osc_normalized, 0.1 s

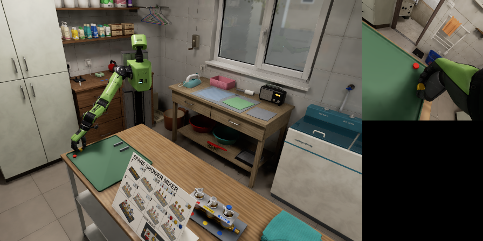R 579 -577 844, 0 0 -100, 34 -94 0, 18, tips 15 29 124, 24 61 125, 6 62 125, -10 40 66. Base. Camera 2028 -541 1775, -79 39 -47, 42 91 3

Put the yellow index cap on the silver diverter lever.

[0.000, -0.001, 0.003, 0.000, 0.000, 0.000, 0.96, 0.000, 0.000, 0.000, 0.000, 0.000, 0.000, 0.000, 0.000, 0.000, 0.000, 0.000, 0.000, 0.000, 0.000, 0.000]
